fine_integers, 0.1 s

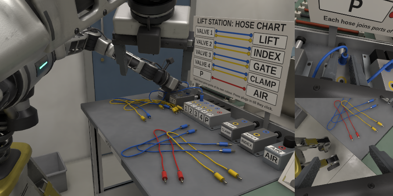R 358 -206 319, 10 51 -85, 96 -28 -5, 100. L 604 436 70, 84 22 -49, 25 -97 0, 21. Base. Camera 287 -673 431, 12 94 -33, 99 -12 0
35798,-20570,31887,-21832,-16139,-5665,10000,60368,43639,6964,-25811,-3334,-15164,2132,0,0,0

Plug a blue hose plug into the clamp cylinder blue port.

35798,-20570,31874,-21832,-16140,-5666,10000,60057,43578,7064,-25815,-3328,-15171,2717,-2,0,0
